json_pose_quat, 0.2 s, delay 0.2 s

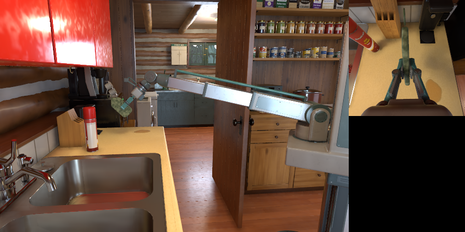R 987 361 1098, 57 43 -70, 60 -80 -1, 11. Base. Camera 133 1309 1300, 47 -86 -20, -88 -48 0
{"arm": {"position": [0.987, 0.361, 1.098], "rotation": [0.125, -0.876, -0.288, -0.366], "gripper": 0.011}, "base": [0.000, 0.000, 0.000]}

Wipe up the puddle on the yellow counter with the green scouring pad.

{"arm": {"position": [0.970, 0.301, 1.032], "rotation": [0.051, -0.940, -0.298, -0.156], "gripper": 0.000}}
